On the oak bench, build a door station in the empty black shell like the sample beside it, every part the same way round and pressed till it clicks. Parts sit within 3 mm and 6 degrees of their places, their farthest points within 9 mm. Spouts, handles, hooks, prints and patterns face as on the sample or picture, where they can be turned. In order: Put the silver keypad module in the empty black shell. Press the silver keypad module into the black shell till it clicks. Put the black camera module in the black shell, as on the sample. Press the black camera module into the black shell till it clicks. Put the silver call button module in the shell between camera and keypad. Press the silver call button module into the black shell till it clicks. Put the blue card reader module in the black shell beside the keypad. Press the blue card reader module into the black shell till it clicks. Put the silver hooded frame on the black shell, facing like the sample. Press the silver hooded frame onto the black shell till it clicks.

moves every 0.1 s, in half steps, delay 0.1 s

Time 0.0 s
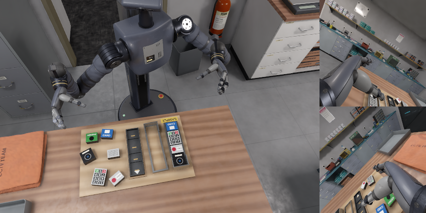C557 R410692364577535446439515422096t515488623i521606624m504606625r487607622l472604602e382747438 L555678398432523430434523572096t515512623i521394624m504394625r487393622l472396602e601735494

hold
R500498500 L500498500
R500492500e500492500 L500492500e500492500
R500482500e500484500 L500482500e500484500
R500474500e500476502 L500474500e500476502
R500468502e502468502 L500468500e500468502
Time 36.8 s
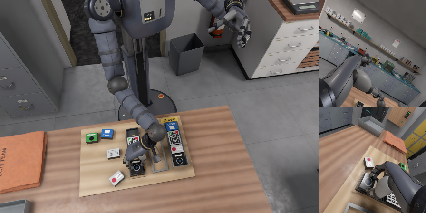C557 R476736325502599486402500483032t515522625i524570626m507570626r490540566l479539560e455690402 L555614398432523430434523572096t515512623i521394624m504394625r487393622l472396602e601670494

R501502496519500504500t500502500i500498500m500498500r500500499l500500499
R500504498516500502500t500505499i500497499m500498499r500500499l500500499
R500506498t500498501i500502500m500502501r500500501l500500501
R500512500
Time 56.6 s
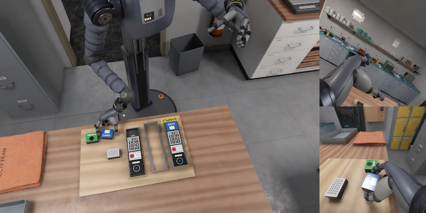C557 R436743369498579438400500503067t515506624i524587625m506588625r490540566l479539559e412702459 L555614398432523430434523572096t515512623i521394624m504394625r487393622l472396602e601670494

hold
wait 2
Rt500506500i500494500m500492500
Rm500489500
Rt500506500m500495500
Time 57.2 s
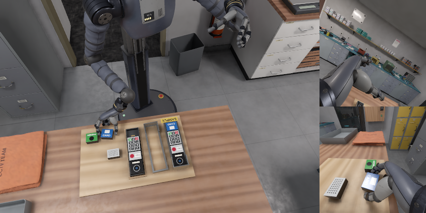C557 R436743369498579438400500503061t515508624i524585625m506584625r490540566l479539559e412702459 L555614398432523430434523572096t515512623i521394624m504394625r487393622l472396602e601670494

Rt500505500i500495500m500502500
Rt500501500i500499500m500499500
Rt501513499i500494500m500492499r500500499l500500499
Rt502526496i499487499m500485497r500500497l500500497
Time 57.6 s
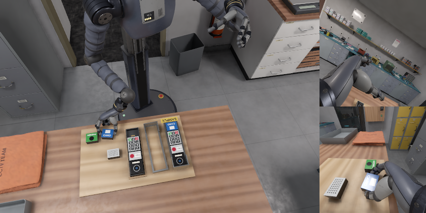C557 R436743369498579438400500503055t515511624i524581625m506581625r490540566l479539559e412702459 L555614398432523430434523572096t515512623i521394624m504394625r487393622l472396602e601670494

Rt503536491i498482497m500482495l501500497
R500494500t502534492i498484497m500483495r500500497
R500482500t502532493i499483497r500500497l501501498
R500462500t502529494i499484498m499484496l501501498
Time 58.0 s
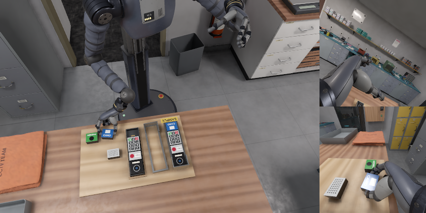C557 R436742369498579438400500503051t515513624i523579625m506579625r490540563l479539556e412702460 L555614398432523430434523572096t515512623i521394624m504394625r487393622l472396602e601670494

R500442500500498502500t502526495i499487498m499486497r500500497l500500498
R502444500500488502500t502522497i499489499m499488498r500500497l500500498e477492495
R506466499500476500500t501519497i499491499m500490498l500500498e456482500
R508486499500466500500t501517498i500492499m500491498r500501497l500501498
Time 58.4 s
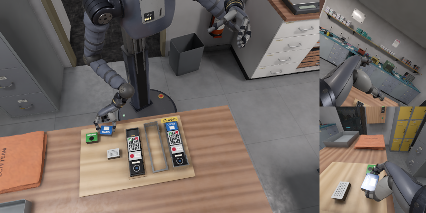C557 R436732369501579439400499497052t515513624i524579625m506579625r490540559l479540554e407701459 L556614398432523430434523572096t515512623i521394624m504394625r487393622l472396602e601670494

R508496501500462500500t501515498l500501498
R508498501500460500500
R510498499500460500500t501518498r499501499l500501499e435462499
R510500499500460500500t501520497i499491499m500490498e436460493
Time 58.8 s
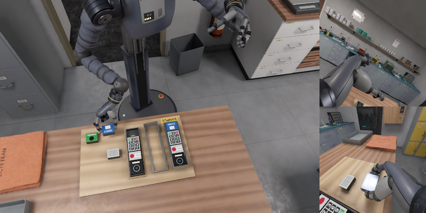C557 R439731369516579441404500473052t515512624i524579625m506579625r490541557l478541552e398696460 L555614398432523430434523572096t515512623i521394624m504394625r487393622l472396602e601670494

R508500499500462498500t502521497i499490499r499502499e438458492
R508500499500462498500e442454488
R510498499500460500500m500489498e443452482
R510500499500460500500e446450477
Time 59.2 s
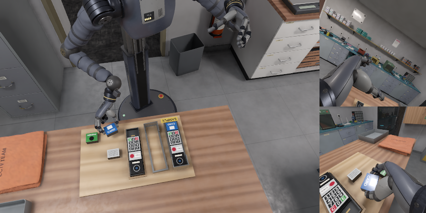C557 R441731369533579448416500446052t515512624i524579625m506579625r490542556l478542551e385687458 L555614398432523430434523572096t515512623i521394624m504394625r487393622l472396602e601670494

R510500497500462500500e450448475
R508500497500462500500e454446470
R510498497500462500500e457446467
R510498497500462500500e463448463
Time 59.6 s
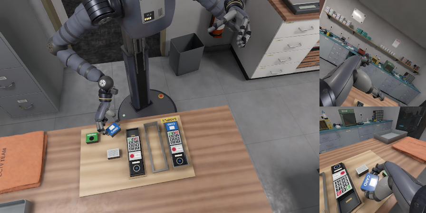C557 R444731369548579462437500422052t515512624i524579625m506579626r490543556l478542551e372673451 L555614398432523430434523572096t515512623i521394624m504394625r487393622l472396602e601670494

R510498497500460500500e466446460
R510500497500460500500t501520498i499491499m499490498e472448457
R512500496500462500500e475448453
R512500496500462500500e481452452
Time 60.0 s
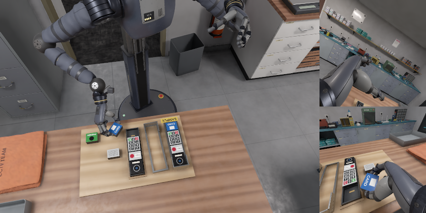C557 R447731369556579475460500409052t515512624i524579625m506579626r490543556l478542551e367665444 L555614398432523430434523572096t515512623i521394624m504394625r487393622l472396602e601670494

R512498496500462500500e487454451
R512498496500462500500e491456451
R512498496500462500500e495458450
R512500496500460500500e499462450
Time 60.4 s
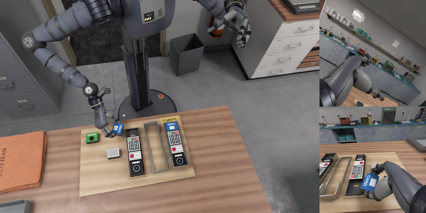C557 R450731369561579494491500400052t515512625i524579625m506579626r490543556l478542551e364652431 L555614398432523430434523572096t515512623i521394624m504394625r487393622l472396602e601670494

R514500496500460500500e503466449
R514500496500462500500e507468449
R514498496500462500500
R514498496500462500500
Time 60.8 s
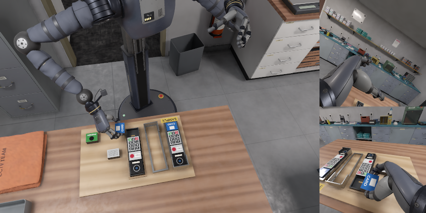C557 R453731368560579512520500402052t515512625i524579625m506579626r490543556l478542551e365646420 L555614398432523430434523572096t515512623i521394624m504394625r487393622l472396602e601670494

R516500496500462500500
R516500496500460500500
R515498494500460500500
R513498494500462500500
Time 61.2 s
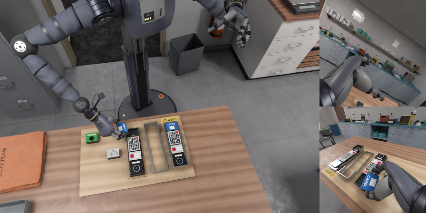C557 R456731368554579529548500412052t515512625i524579625m506579626r490543556l478542551e370642409 L555614398432523430434523572096t515512623i521394624m504394625r487393622l472396602e601670494

R514498496500462500500
R516498498500462500500
R516498498500462500500
R518500498500462500500
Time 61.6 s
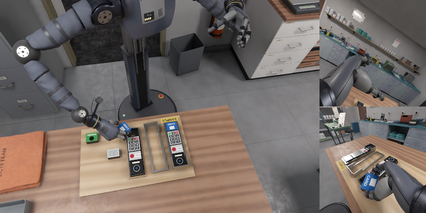C557 R458731368543579543571500429052t515512625i524579625m506579626r490543556l478542551e374646404 L555614398432523430434523572096t515512623i521394624m504394625r487393622l472396602e601670494

R518500498500460500500
R518498498500460500500
R516498498500462500500
R516500500500462500500
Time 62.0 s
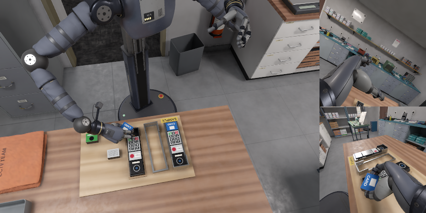C557 R461731368531579553586500450052t515512625i524579625m506579626r490543556l478542551e379652401 L555614398432523430434523572096t515512623i521394624m504394625r487393622l472396602e601670494

R518498500500462500500
R518498500500460500500
R518498500500460500500
R518500500500462500500
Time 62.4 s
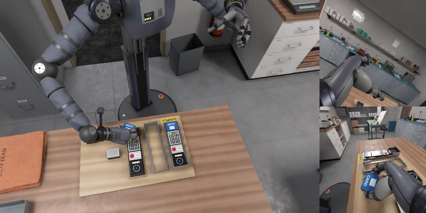C557 R464731368512579560598500480052t515512625i524579625m506579626r490543556l478542551e390662395 L555614398432523430434523572096t515512623i521394624m504394625r487393622l472396602e601670494

R518500500500462500500
R516500500500462502500
R514502500500466502500
R512508500500476500500
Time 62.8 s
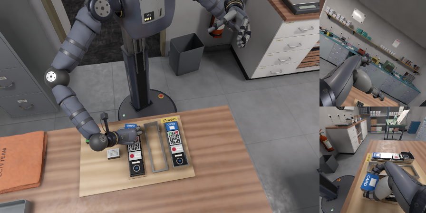C557 R467731368494579561600501508052t515512625i524579625m506579626r490543556l478542551e401666390 L555614398432523430434523572096t515512623i521394624m504394625r487393622l472396602e601670494

R506518501500486500500
R502520502500494500500t500520497m501490498
hold
hold
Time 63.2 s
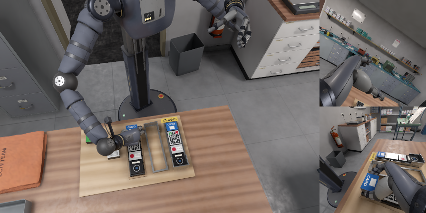C557 R468735368489579560598501518052t515512625i524579625m506579626r490543556l478542551e406668388 L555614398432523430434523572096t515512623i521394624m504394625r487393622l472396602e601670494

hold
hold
hold
R498508500498500500500
R498516500
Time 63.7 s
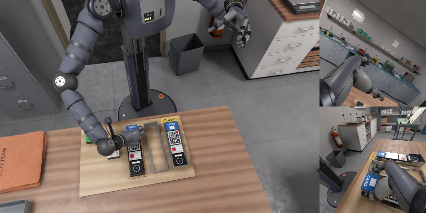C557 R468735368489579560598501517052t514512625i524579625m507579626r490543556l478542551e405668389 L555614398432523430434523572096t515512623i521394624m504394625r487393622l472396602e601670494

R500516500t502519497m499490498
R500512500
R500508500
R500508500
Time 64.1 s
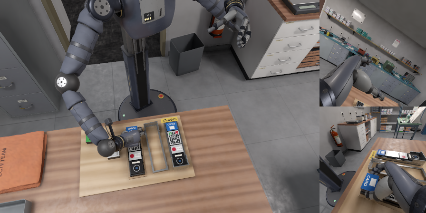C557 R468738368489579560598501517052t515512624i524579625m506579626r490543556l478542551e407669389 L555614398432523430434523572096t515512623i521394624m504394625r487393622l472396602e601670494

R500508500
R500508500
R498510500
R498512500t500521497
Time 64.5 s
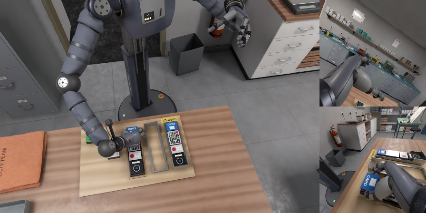C557 R468740368489579560598501517052t516512624i524579625m506579626r490543556l478542551e408670389 L555614398432523430434523572096t515512623i521394624m504394625r487393622l472396602e601670494

R498514502
R498512502
hold
hold
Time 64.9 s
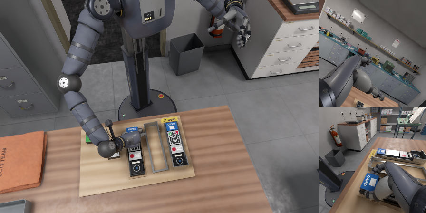C557 R468740368490580560598500517052t516512624i524579625m507579625r490543556l478542551e408671389 L555614398432523430434524572096t515512623i521394624m504394625r487393622l472396602e601670494

hold
R498508502t500516498i499493499m499492499
R498506502t500506500i500498500m500497500
R498504502t500499500i500501500m500501500
R498502502t500498500i500502500m500502500
R498500502t500497500i500504500m500504500
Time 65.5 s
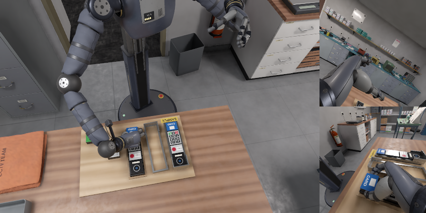C557 R468740368489580560598500517055t516510624i524580626m507579625r490543556l478542551e408671389 L555614398432523430434523572096t515512623i521394624m504394625r487393622l472396602e601670494

R498496500498500500500t500496500i500504500m500505500
R498484502486500498500i500505500m499506500r500500503l501498502
R497474505473500496500t499498500r500499504l500499503e444478518
R493472509469500492500t499500500r500498507l501498506
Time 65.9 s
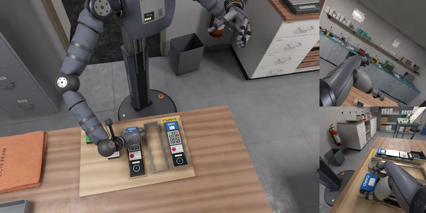C557 R468739368489582556598501518063t516507624i524584626m507585625r490543557l478541551e405669389 L556614398432523430434523572096t515512623i521394624m504394625r487393622l472396602e601670494

R493476509471500492500r500499504l500499504
R497486505481500495500r500501503
Rr500500502l500500502
hold
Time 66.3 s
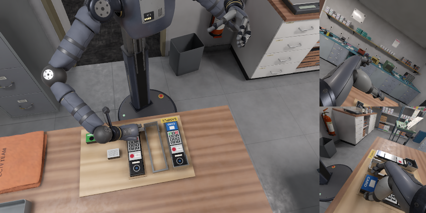C557 R467735369493592538598500518065t515506624i524586625m506587625r490542563l478539557e394664393 L555614398432523430434524572096t515512623i521394624m504394625r487393622l472396602e601670494

Rr500500502
Rr500500502l501500501
hold
Rt500504500i500496500m500496500r500499501l501500501
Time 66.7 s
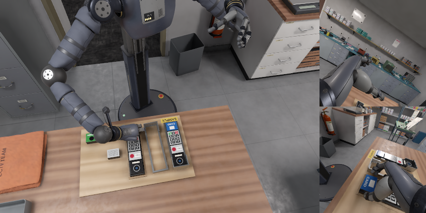C557 R467735369494592539598500518065t515507624i524586625m506587625r490541565l479539559e394664393 L555614398432523430434523572096t515512623i521394624m504394625r487393622l472396602e601670494

R500500502492500499500t500512500i500488500m500488500
R500500502482500498500m500488500
R499500504475500495500t500511500i500488500m500488500
R497502506475500495500t500509500i500494500m500500499
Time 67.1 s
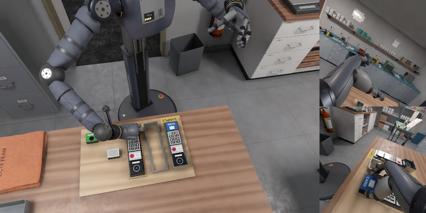C557 R467735369494595531598500518045t515517625i524575626m506578626r490541566l479539559e390661395 L556614398432523430434523572096t515512623i521394624m504394625r487393622l472396602e601670494

R497502505475500495500t500503500i500495500m500501500
R496502503475500495500t500503500
R499502504477500495500t500502499i499497499m500497499
R499502504479502497500t501513497i499493498m500491498r500500498l500500498
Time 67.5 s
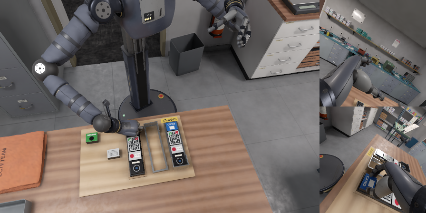C557 R467736369498599512598500518037t515522625i524569626m506579626r490540566l479539559e385657397 L555614398432523430434523572096t515512623i521394624m504394625r487393622l472396602e601670494

R501502504481502496500t502523493i498488497m499486496r500500497
R498504502486500498500t502525492i499487497m499483496r500500497l501500497
R496510501492500499500t501515495i499493498m499486496r500500497
R494516499t498482506i501511503m500495501r500500502l500500502
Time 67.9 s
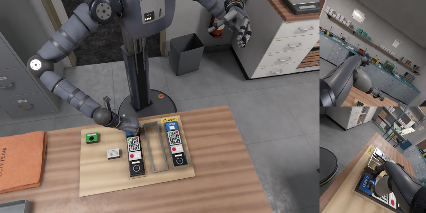C557 R468736369501600500598499517004t517545618i522557622m506572624r490540563l479539557e382655398 L556614398432522430434523572096t515512623i521394624m504394625r487393622l472396602e601670494

R492524499t498478507i501512503m501497502r500500502l500500502
R490530501i502512503
R490540503i502514503r500500502l500500501
R490548503i502515503m501495501
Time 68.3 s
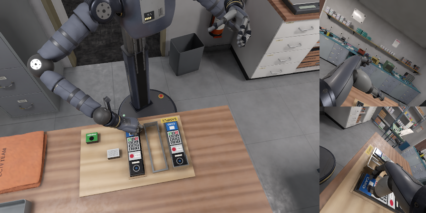C557 R468737369503600498599498517025t515526624i523560623m506572625r490540565l479539558e383656399 L555614399432522430434524572096t515512623i521394624m504394625r487393622l472396602e601670494

R492548503i502515503m500493500r500500501l500500501
R492548501i500503501m499491499
Rt499497501m499491499
R488550502t500501500i500501500m499493498
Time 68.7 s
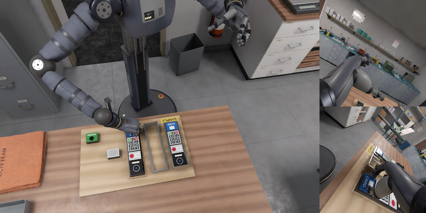C557 R468738369501600498599499517030t515526624i524569625m507573627r490540566l478539559e384658399 L555613400432522430434524572096t515512623i521394624m504394625r487393622l472396602e601670495

Rt500506499i500498499m499493497r500500498l500500498
Rt501510499i499497500m499492497r500500497l501500497
Rt501515497i499494499m499489496
Rt502521495i499490498m499486495r500500497l501501497
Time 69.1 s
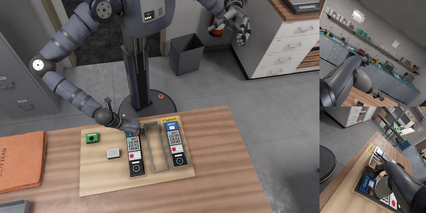C557 R468739369501600498599499517030t515526623i524569625m507573626r490540564l479539557e384657399 L556614400432522430434524572096t515512623i521394624m504394625r487393622l472396602e601670494

R488542500t502519495i499491498r500500497
R488514500t501515497i499493499m499488496l500500498
R492484501t501508499i500502501m500488498r500500497l500500498
R490476499t499483504i501510502m500497500r500500502l500500502
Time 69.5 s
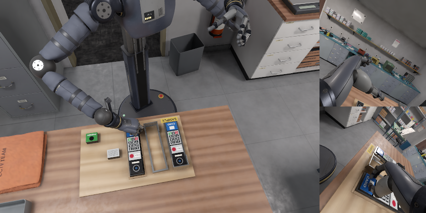C557 R468739369501600499598499517013t516539620i522561623m506573625r490540561l479540555e383657399 L556614399432522430434524572096t515512623i521394624m504394625r487393622l472396602e601670494

Rt499483504i501509502l500499503
Ri501506501m500499499
Rr500500502l500500502
Rm500501500r500500502l500500502
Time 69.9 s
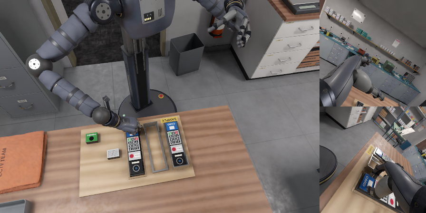C557 R467736369501600499599500517032t515524624i524571625m506570625r490540563l478539557e382654399 L555613398432523430434524572096t515512623i521394624m504394625r487393622l472396602e601670494

Rr500500502
Rr500500502
Rl501500501
R500492502t500491500i500509500m500509500
